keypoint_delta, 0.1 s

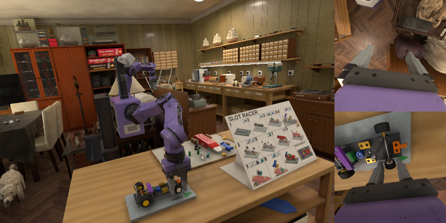R 0 440 582, 0 100 0, 93 0 37, 38. L -156 205 1832, 0 100 0, -40 0 92, 94. Base. Camera 492, -2 24 97, 100 9 0

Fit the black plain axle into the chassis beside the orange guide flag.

R500499500500500500500500500 L500500500 B500500500
